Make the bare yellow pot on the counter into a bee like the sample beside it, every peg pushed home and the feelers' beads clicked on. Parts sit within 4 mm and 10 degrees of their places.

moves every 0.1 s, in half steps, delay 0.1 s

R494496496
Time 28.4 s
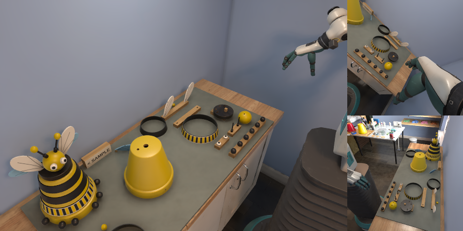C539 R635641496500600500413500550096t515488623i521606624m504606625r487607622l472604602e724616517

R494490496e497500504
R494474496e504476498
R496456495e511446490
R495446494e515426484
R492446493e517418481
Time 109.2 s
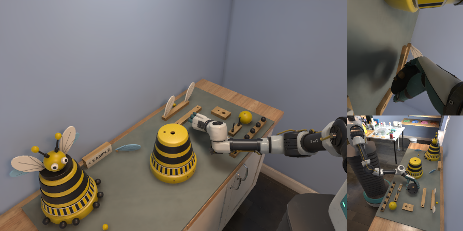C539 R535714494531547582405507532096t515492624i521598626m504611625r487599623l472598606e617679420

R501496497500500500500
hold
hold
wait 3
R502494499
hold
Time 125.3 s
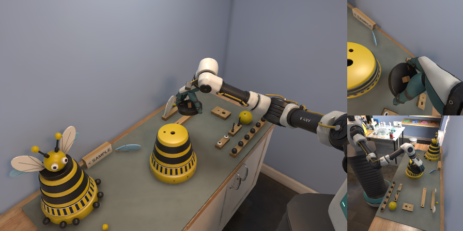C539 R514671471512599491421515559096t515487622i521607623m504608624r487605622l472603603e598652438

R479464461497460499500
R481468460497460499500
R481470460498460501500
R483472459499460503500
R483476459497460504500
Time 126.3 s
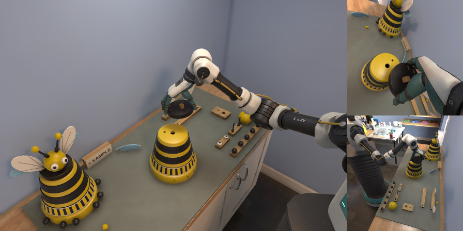C539 R505661453514599497401514495096t515487622i521607623m504608624r487605622l472603603e586652433

R487494459498462505500
R487496459497462508500
R490496460497460508500
R491498462497460508500
R491502462497460508500
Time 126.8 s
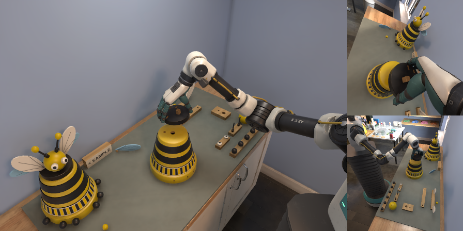C539 R501661442509600499409508458096t515487622i521607623m504607624r487605622l472603603e580653430

R493514468497464508500
R495524476498468510500
R499530483498474510500t499519504m500491502
R499524489500480509500
R502514495501488506500
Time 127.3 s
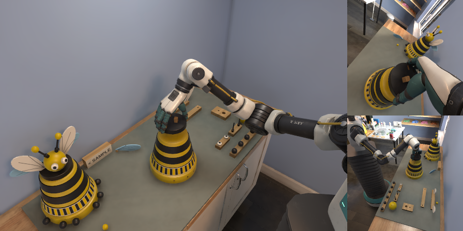C539 R499667437502600499422501437096t515486622i521607623m504607624r487604622l472603603e580654429

hold
R503498496
hold
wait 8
R505498496502500499500
R505502496
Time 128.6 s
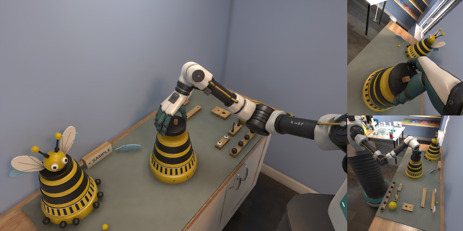C539 R499669437500600499425500434096t515486622i521607623m503607625r487604622l472603603e581655429

R505506496503498501500
R503508496
R503508496
R503508496
R503508496
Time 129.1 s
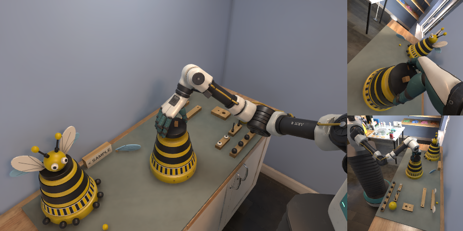C539 R499672437500600501425500434096t515486622i521607623m503607625r487604622l472603603e582657429

R501506497
R502506499
R501496497
hold
R501496497
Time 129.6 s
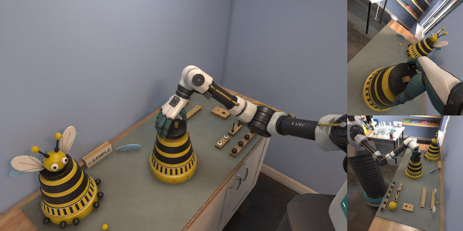C539 R499672437500600501425500434096t515486622i521607623m503607625r487604622l472603603e582657429

hold
hold
hold
R503488496
R501482497
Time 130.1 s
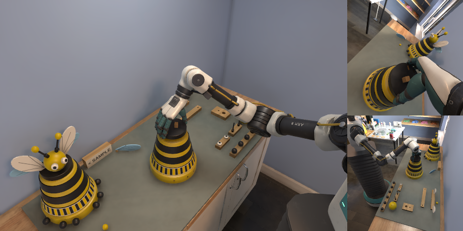C539 R499672437500600501425500434096t515486622i521607623m503607625r487604622l472603603e582657429

R501484497
hold
R503494496
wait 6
R502498499501500502500
R502500499502500504500
